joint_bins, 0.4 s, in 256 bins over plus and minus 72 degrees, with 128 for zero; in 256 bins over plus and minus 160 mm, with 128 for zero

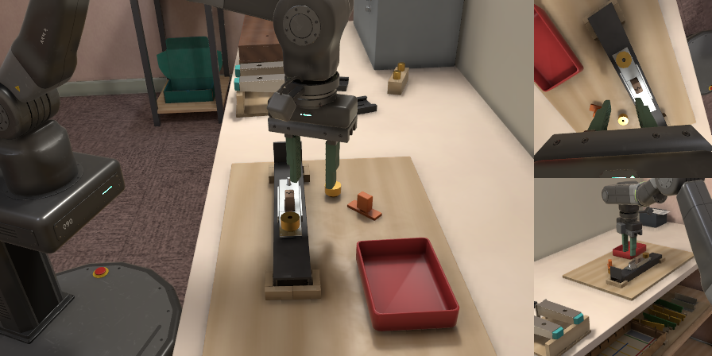R joints 1 48 51 0 80 90, 696 -77 93, 0 0 -100, -100 3 0, 42. Torso joints 344. Camera 889 -666 482, -35 77 -53, 92 38 -6

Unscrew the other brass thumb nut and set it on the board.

137 129 126 128 129 180 97 128
